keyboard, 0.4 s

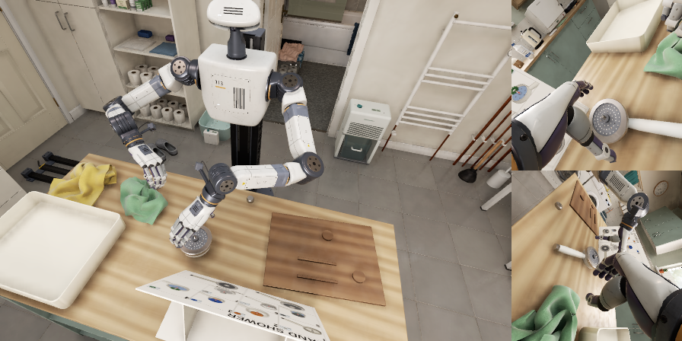R -332 708 599, -2 92 -40, 88 -18 -45, 41, tips 15 20 124, 21 75 125, 4 78 125, -12 79 122, -28 81 109. L -173 749 442, -5 100 3, 77 2 64, 96, tips 15 25 116, 21 -120 116, 4 -118 118, -12 -118 115, -28 -115 94. Base. Camera 845, 3 73 69, 100 -4 0

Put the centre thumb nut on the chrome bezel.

R> d61 f25 s7 k1 q15 j3 z8 thumb -1 -19 3 index 0 11 1 middle 0 5 1 L> d37 r5 w39 k4 e14 l3
